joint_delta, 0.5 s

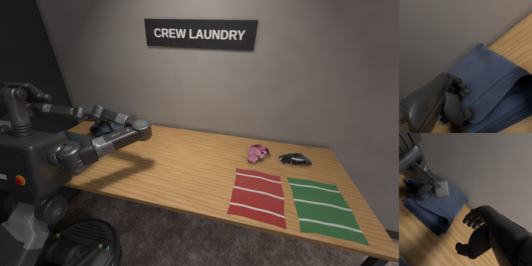R joints 110 44 -82 126 -125 83 -106, 514 -107 133, 21 3 -98, 97 14 21, 49, tips 15 15 124, 21 79 125, 4 79 125, -12 79 122, -28 82 109. L joints 115 30 -104 105 50 -68 84, 605 71 55, 18 -1 -98, -98 5 -18, 32, tips 16 -21 124, 21 -68 125, 4 -67 125, -13 -67 122, -28 -70 109. Torso joints 154. Base. Camera -450 -905 733, 85 17 -50, 21 -98 2

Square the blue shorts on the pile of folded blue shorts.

R500500500500500500500501t500500500i500500500m500500500r500500500l500500500 L499501500507498496504515t499506500i500493500m500495500r500496500l500497500 B500500500
